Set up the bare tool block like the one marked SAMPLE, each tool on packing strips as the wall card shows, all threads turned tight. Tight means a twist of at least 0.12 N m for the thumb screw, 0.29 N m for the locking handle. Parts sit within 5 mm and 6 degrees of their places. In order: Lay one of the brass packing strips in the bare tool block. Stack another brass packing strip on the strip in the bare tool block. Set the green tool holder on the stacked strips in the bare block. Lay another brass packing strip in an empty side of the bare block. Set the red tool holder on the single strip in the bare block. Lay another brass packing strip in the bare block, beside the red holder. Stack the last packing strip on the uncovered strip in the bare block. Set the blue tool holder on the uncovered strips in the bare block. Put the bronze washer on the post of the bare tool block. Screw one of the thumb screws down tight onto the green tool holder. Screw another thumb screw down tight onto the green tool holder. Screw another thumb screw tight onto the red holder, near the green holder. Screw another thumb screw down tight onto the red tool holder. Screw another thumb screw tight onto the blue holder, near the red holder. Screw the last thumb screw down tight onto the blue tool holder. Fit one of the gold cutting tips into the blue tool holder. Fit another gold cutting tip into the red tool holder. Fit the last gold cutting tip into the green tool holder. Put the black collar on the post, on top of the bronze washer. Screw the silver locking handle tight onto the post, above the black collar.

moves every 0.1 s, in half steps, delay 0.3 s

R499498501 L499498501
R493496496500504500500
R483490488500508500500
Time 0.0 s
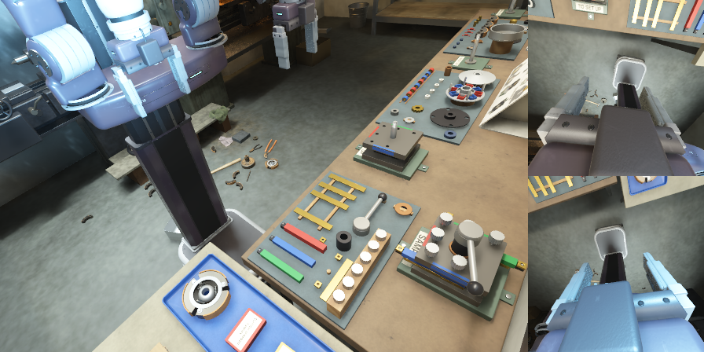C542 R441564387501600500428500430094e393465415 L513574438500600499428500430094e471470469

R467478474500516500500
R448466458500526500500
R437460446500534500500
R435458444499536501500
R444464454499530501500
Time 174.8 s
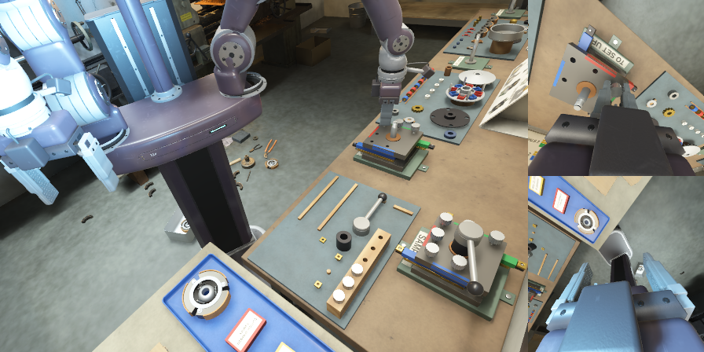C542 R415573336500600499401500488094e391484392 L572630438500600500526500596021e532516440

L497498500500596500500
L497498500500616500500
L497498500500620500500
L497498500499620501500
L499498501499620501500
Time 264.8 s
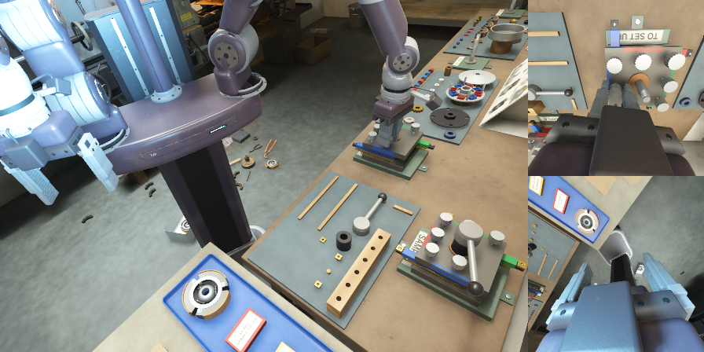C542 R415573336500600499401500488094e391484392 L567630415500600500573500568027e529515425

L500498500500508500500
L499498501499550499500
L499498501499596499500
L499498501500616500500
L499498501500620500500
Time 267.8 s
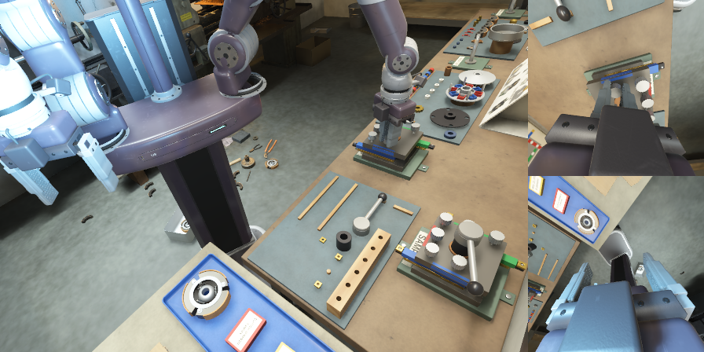C542 R415573336500600499401500488094e391484392 L567630414500600500484500599021e529515425

hold
hold
L497498500500452500500
L497498500501406501500
L499498501501386501500
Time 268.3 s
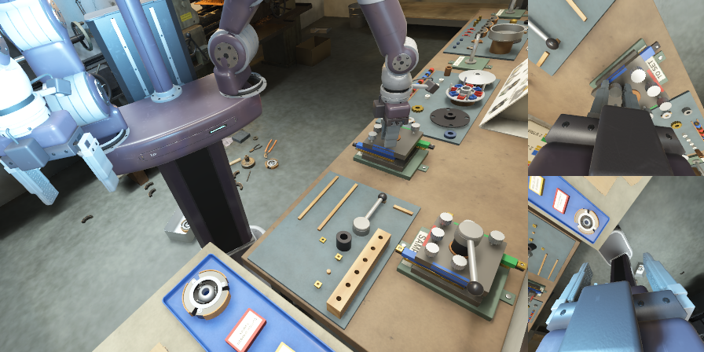C542 R415573336500600499401500488094e391484392 L567630415500600500505500600027e529515425

L500498500501386499500
L500498500501386499500
L497498500501386499500
L497498500501386499500
L497498500500386500500
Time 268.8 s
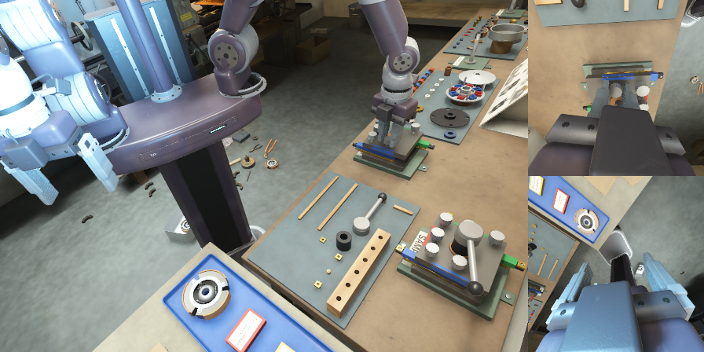C542 R415573336500600499401500488094e391484392 L567630414500600500427500568027e529515425

L499498501500386500500
L499498501501386499500
L499498501501386499500
L497498500500384500500
L497496500500384500500
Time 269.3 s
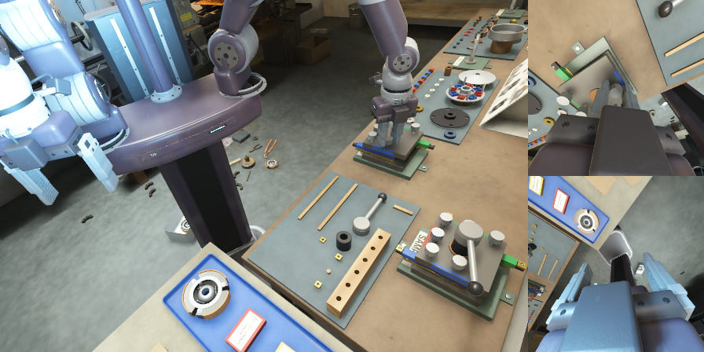C542 R415573336500600499401500488094e391484392 L567630414500600500402500480027e529515425

L499498501500386500500
L499498501500386500500
L497498500501394499473
L497498500501434499500
L497498500500476500500
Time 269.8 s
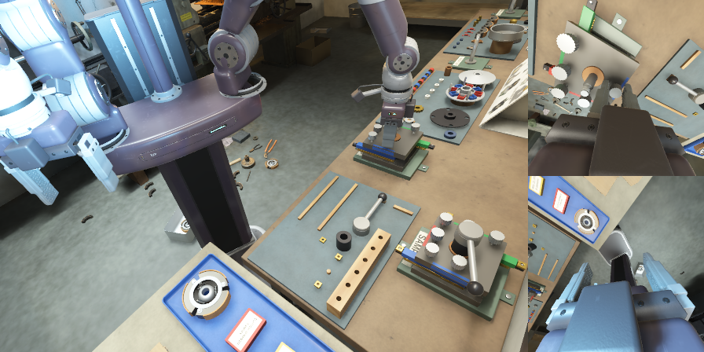C542 R415573336500600499401500488094e391484392 L567630414500600500471500404027e529515425

hold
hold
hold
L499498501500548500500
L499498501500596500500
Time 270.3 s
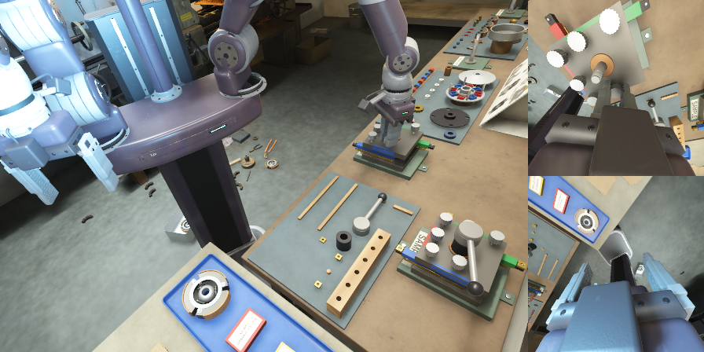C542 R415573336500600499401500488094e391484392 L567630414500600500522500402020e529515425

L499498501499614501500
L499498501499616501500
L499498501499616501500
L499498501499616501500
L499498501497616500500
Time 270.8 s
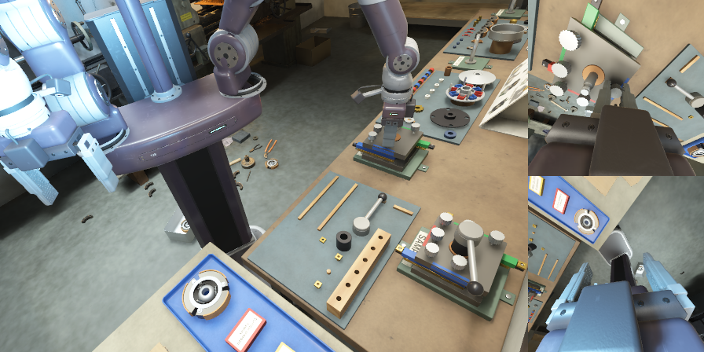C542 R415573335500600499401500488094e391484392 L567630414500600500456500410021e529515425

L499498501497616500500
L499498501500616500500
L499498501500616500500
L500498503499616501500
L500498503499616501500
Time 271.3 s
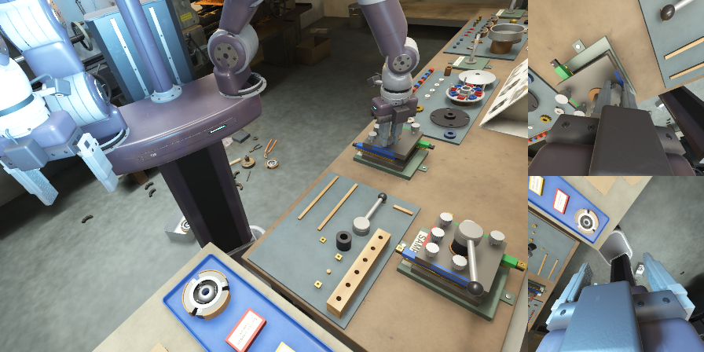C542 R415573335500600499401500488094e391484392 L567631414500600500400500496020e529515425

L499498501499616499500
L497498500499610499500
L497498500500570500500
hold
hold
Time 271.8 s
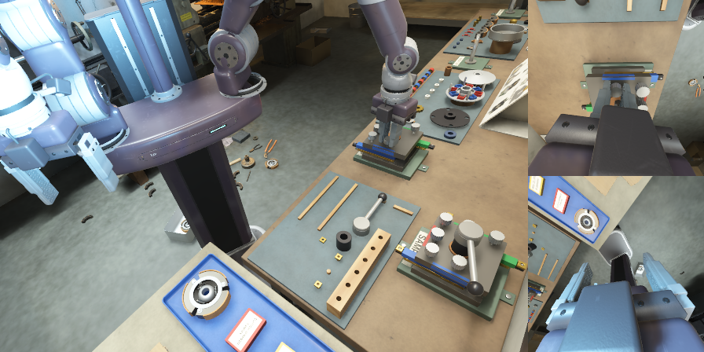C542 R415573336500600499401500488094e391484392 L567631414501600500456501590022e529515425

hold
L499498501500502500510
L499498501500502500505
hold
L497498500
L497486500
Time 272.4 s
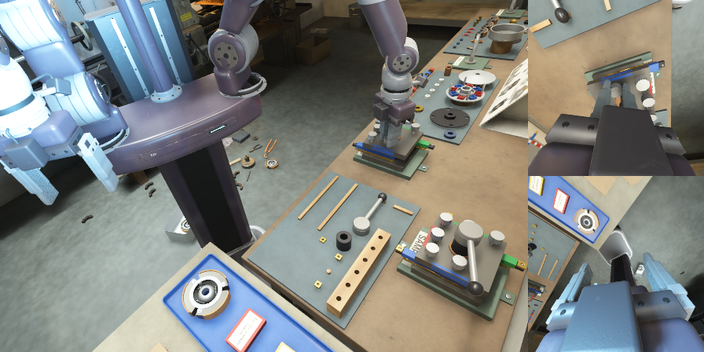C542 R415573336500600499401500488094e391484392 L567631414500600500467500594025e529515425

L497466500
L492458494500492500500
L482464484500482500500
L464478463500462500500
L443488435500438500500
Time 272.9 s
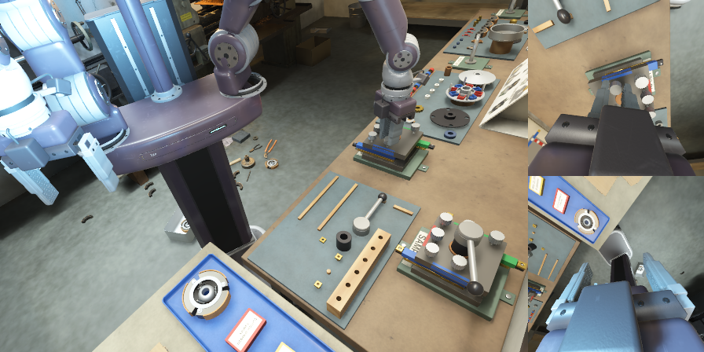C542 R416573336500600499401500488094e391484392 L567627414500600500467500595026e528513425

L427496415500418500503
L418504406500408500500
L416514404500406500500
L414520402500404500500
L414524402499404501500
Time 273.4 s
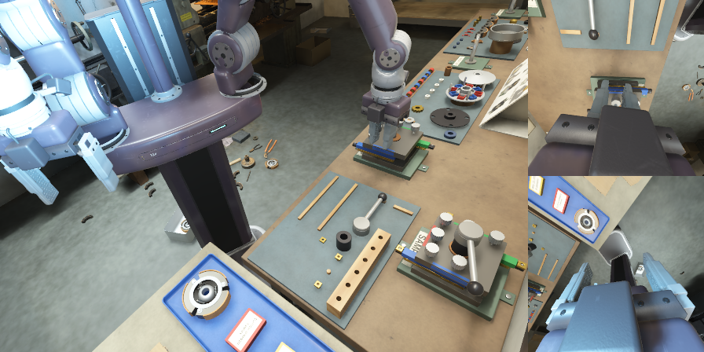C542 R415573336500600499401500488094e391484392 L556622401501600500430501571029e519508418

L414528402499404501500
L416532404499406501500
L420532408497410500500
L428532419497420500500
L440532435497434500500
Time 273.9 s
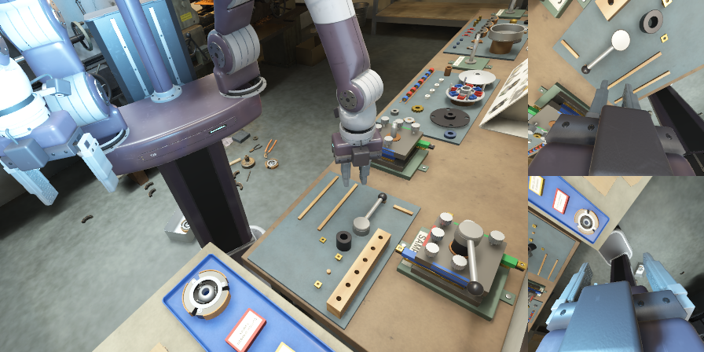C542 R415573335500600499401500488094e391484392 L534628375501600501400501491029e509511401

L457532452497452500500
L474528470499470501500
L486524486499484501500
L494518494
L497512500
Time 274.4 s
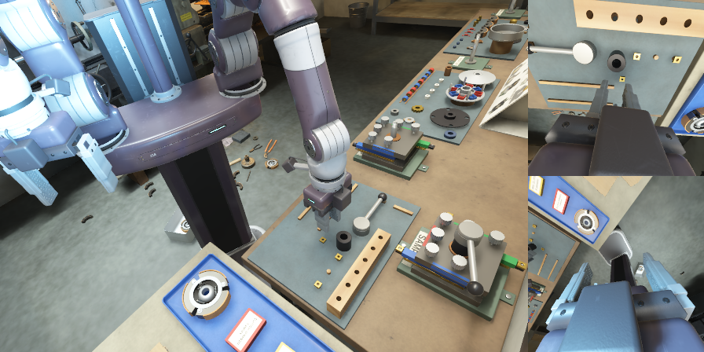C542 R415573335500600499401500488094e391484392 L517637355501600501428501431029e500520386

hold
hold
hold
hold
L501498501
